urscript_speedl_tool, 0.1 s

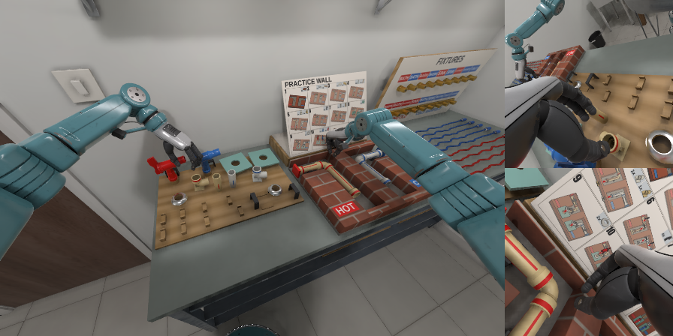R 329 424 547, 20 98 7, -34 0 94, 1, tips 15 35 124, 16 59 125, 7 43 74. L -217 369 412, 1 100 -2, -98 1 20, 43, tips 15 -16 124, 23 -74 125, 6 -74 124. Base. Head 0 43. Camera 510, 0 68 73, 100 0 0

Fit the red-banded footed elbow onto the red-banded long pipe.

speedl(in_tool([0.000, 0.000, 0.000, 0.00, 0.00, 0.00]), a=5) # right
rq_move(251) # right
set_thumb([0.000, 0.000, 0.000]) # right
set_index([0.000, 0.000, 0.000]) # right
set_middle([0.000, 0.000, 0.000]) # right
speedl(in_tool([-0.047, -0.012, 0.101, 0.00, 0.00, 0.00]), a=5) # left
rq_move(134) # left
set_thumb([0.000, 0.000, 0.000]) # left
set_index([0.000, 0.000, 0.000]) # left
set_middle([0.000, 0.000, 0.000]) # left
set_base([0.000, 0.000, 0.00])
set_head([0.00, 0.00])
